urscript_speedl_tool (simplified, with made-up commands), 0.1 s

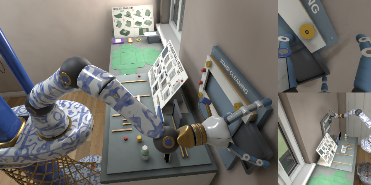R 305 408 298, 99 -6 12, 7 -50 -86, 142, tips 0 -92 141, 79 46 141, -88 50 134. Base. Camera 801, -3 67 74, 100 4 0

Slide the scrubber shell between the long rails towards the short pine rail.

speedl(in_tool([0.026, -0.052, -0.006, 0.31, 0.00, 0.06]), a=5)
rq_move(0)
set_thumb([0.000, 0.000, 0.000])
set_index([0.000, 0.000, 0.000])
set_middle([0.000, 0.000, 0.000])
set_base([0.000, 0.000, 0.00])
